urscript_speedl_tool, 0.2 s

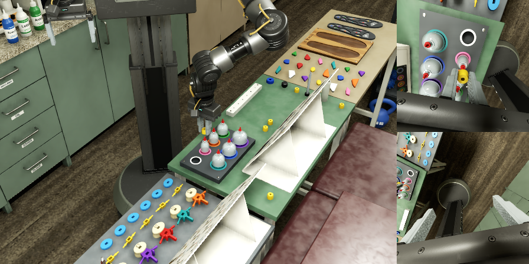R -399 633 1220, 0 100 0, -99 0 -12, 110. L -1 1002 1218, 0 100 0, -82 0 57, 20. Base. Camera 1125, -2 64 77, 100 2 0

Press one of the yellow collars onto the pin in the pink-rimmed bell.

speedl(in_tool([0.000, 0.000, 0.000, 0.00, 0.00, 0.00]), a=5) # right
rq_move(0) # right
speedl(in_tool([-0.001, 0.002, 0.071, 0.00, 0.00, 0.00]), a=5) # left
rq_move(233) # left
set_base([0.000, 0.000, 0.00])
